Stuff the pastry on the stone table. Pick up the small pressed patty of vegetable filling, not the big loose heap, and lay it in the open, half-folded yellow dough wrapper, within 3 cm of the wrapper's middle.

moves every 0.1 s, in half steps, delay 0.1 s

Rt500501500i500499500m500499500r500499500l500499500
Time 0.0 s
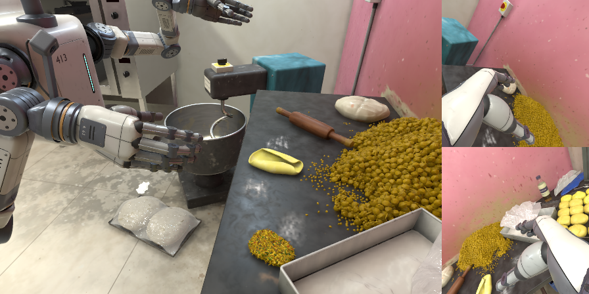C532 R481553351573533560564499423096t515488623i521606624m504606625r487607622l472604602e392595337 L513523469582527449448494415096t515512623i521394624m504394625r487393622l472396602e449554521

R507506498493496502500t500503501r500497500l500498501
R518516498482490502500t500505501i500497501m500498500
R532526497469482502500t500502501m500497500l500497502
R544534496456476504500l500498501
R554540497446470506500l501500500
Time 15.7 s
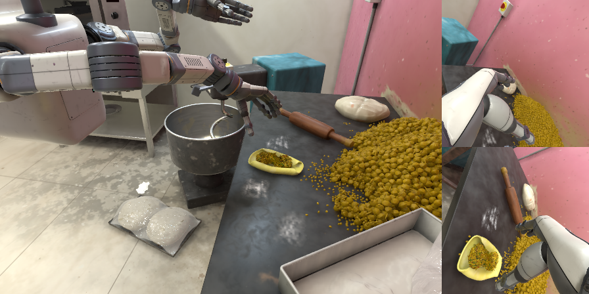C532 R528591429545586474558494581096t516488623i521606624m504606625r487607622l471604602e456533368 L513523469582527449448494415096t515512623i521394624m504394625r487393622l472396602e449554521

done
